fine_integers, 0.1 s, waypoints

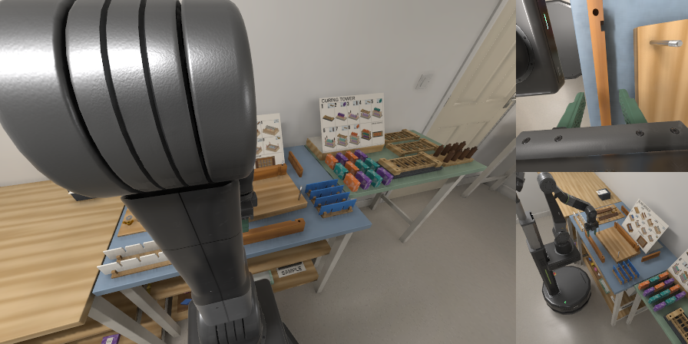R 299 -77 976, 0 0 -100, 100 -1 0, 50. Base. Camera -88 -22 1491, 76 -20 -62, -26 -97 0
29903,-7704,97561,22330,22072,-8,4973,0,0,0

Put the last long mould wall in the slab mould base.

29925,-9367,95927,22323,22051,-23,4973,0,-31,1
